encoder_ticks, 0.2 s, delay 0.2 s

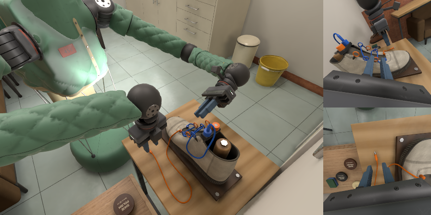R joints 110 45 -113 117 -82 76 -99, 685 -165 62, 0 0 -100, 22 98 0, 28. L joints 54 32 -46 96 -58 67 -98, 781 -2 123, -21 -94 -26, -70 33 -63, 18. Torso joints 495. Camera 905 -392 582, -40 55 -73, 83 56 -4
3303,2559,758,3377,1119,2912,919,28,2666,2416,1520,3141,1385,2809,931,18,495

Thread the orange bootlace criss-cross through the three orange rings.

3296,2558,756,3378,1111,2906,921,28,2641,2404,1537,3132,1422,2791,945,18,495
